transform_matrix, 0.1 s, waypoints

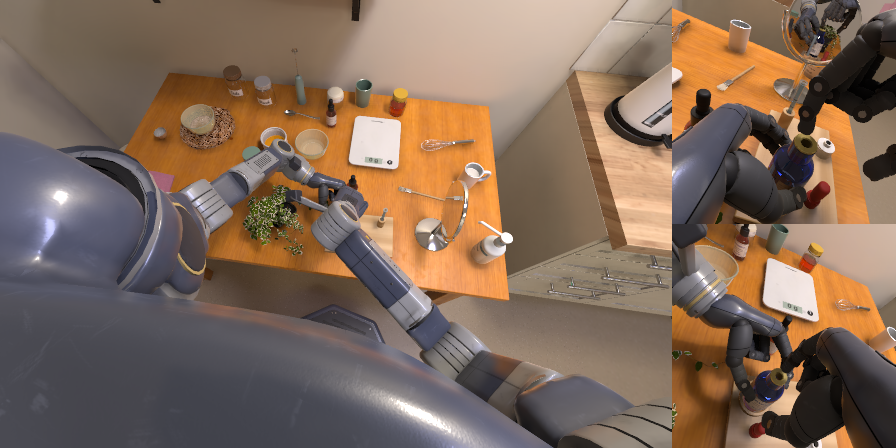R 385 139 140, 2 17 -98, 100 -8 1, 30, tips 15 18 124, 15 81 126, 7 44 74, -10 40 66, -21 39 59. L 415 141 74, -60 -57 -56, -69 73 0, 38, tips 16 -19 124, 24 -71 125, 7 -72 125, -10 -43 56, -22 -42 51. Base. Head 22 66. Camera 89 25 782, 38 15 -91, 38 -93 0
right matrix: 0.079 0.997 0.020 0.385 0.982 -0.082 0.172 0.139 0.173 0.006 -0.985 0.140; gripper: 0.030; thumb: 0.015 0.018 0.124; index: 0.015 0.081 0.126; middle: 0.007 0.044 0.074; ring: -0.010 0.040 0.066; little: -0.021 0.039 0.059
left matrix: -0.407 -0.686 -0.603 0.415 -0.381 0.727 -0.571 0.141 0.830 -0.003 -0.558 0.074; gripper: 0.038; thumb: 0.016 -0.019 0.124; index: 0.024 -0.071 0.125; middle: 0.007 -0.072 0.125; ring: -0.010 -0.043 0.056; little: -0.022 -0.042 0.051
base: 0.000 0.000 0.000
head: 0.387 1.150

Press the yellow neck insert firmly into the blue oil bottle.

right matrix: 0.020 1.000 0.015 0.384 0.986 -0.022 0.165 0.132 0.166 0.011 -0.986 0.153; gripper: 0.031; index: 0.014 0.084 0.126; ring: -0.010 0.040 0.065; little: -0.021 0.040 0.059
left matrix: -0.408 -0.687 -0.601 0.414 -0.382 0.727 -0.571 0.141 0.829 -0.003 -0.559 0.075; gripper: 0.023; thumb: 0.018 -0.048 0.115; index: 0.022 -0.056 0.121; middle: 0.006 -0.057 0.120; ring: -0.011 -0.042 0.056; little: -0.021 -0.042 0.052
base: 0.000 0.000 -0.001
head: 0.386 1.149
